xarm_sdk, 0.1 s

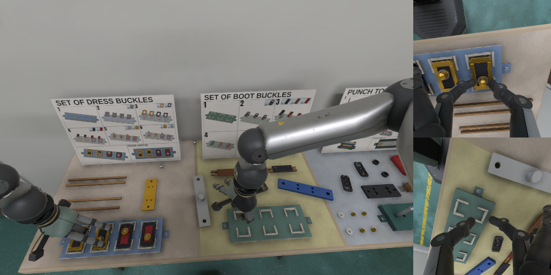R 373 -116 80, 1 1 -100, 89 46 1, 24, tips 0 -22 145, 23 102 129, 0 20 146, -23 98 133. L 339 400 46, 0 0 -100, 18 98 0, 21, tips 0 20 145, 23 -103 129, 0 -19 147, -23 -102 129. Base. Head -3 49. Camera 133 -3 716, 66 -4 -75, -5 -100 0
right.set_servo_cartesian([372.9, -116.5, 80.4, 179.3, -0.3, 117.3])
right.set_gripper_position(164)
right.move_thumb(0.0, -21.9, 145.1)
right.move_index(23.0, 102.5, 129.0)
right.move_middle(0.0, 20.2, 146.3)
right.move_ring(-23.0, 97.7, 133.5)
left.set_servo_cartesian([338.7, 400.1, 46.4, 179.8, 0.2, 169.7])
left.set_gripper_position(143)
left.move_thumb(0.0, 20.2, 145.0)
left.move_index(23.0, -102.6, 128.9)
left.move_middle(0.0, -18.7, 147.0)
left.move_ring(-23.0, -102.0, 129.0)
base.move(0.0, 0.0, 0.0)
head.move(-3.0, 48.6)

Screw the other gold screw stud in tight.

right.set_servo_cartesian([373.0, -116.3, 80.5, 179.2, -0.4, 117.3])
right.set_gripper_position(163)
right.move_thumb(0.0, -22.4, 145.0)
right.move_index(23.0, 102.5, 128.9)
right.move_middle(0.0, 19.9, 146.2)
right.move_ring(-23.0, 102.0, 129.1)
left.set_servo_cartesian([339.5, 400.0, 46.4, 179.9, 0.1, 195.7])
left.set_gripper_position(142)
left.move_thumb(0.0, 20.2, 145.5)
left.move_index(23.0, -101.9, 129.7)
left.move_middle(0.0, -19.3, 146.3)
left.move_ring(-23.0, -101.9, 130.0)
